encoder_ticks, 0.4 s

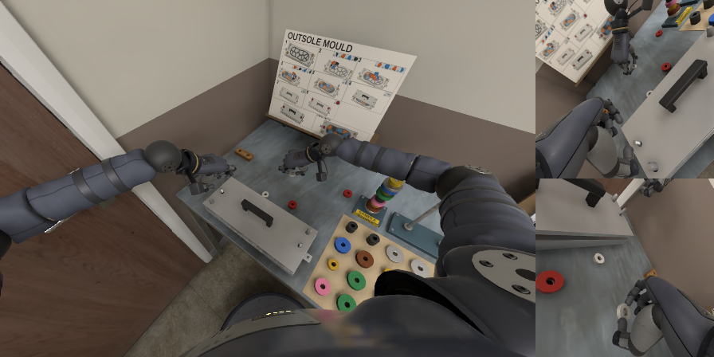R joints 53 54 -71 92 80 -42 -39, 564 -232 47, 20 -9 -98, 42 91 0, 12, tips 18 28 106, 18 65 108, 6 45 65, -10 42 57, -22 41 52. L joints 72 38 -84 107 66 -53 6, 514 43 137, 8 4 -100, -45 89 0, 25, tips 16 -18 106, 16 -74 108, 6 -43 75, -10 -40 66, -21 -39 60. Torso joints 726. Base. Head -14 52. Camera 123 -18 630, 60 -15 -79, -25 -97 0
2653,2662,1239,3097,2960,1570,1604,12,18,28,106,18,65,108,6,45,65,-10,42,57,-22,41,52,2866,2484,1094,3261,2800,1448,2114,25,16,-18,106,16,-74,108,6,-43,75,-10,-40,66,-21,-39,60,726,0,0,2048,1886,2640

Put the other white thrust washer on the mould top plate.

2630,2726,1251,3216,3156,1453,1249,0,17,30,105,18,60,106,6,45,65,-11,42,57,-21,41,52,2884,2362,1088,3104,3060,1447,1644,23,16,-20,106,17,-74,107,7,-43,75,-10,-41,65,-21,-39,60,726,0,0,2048,1887,2640
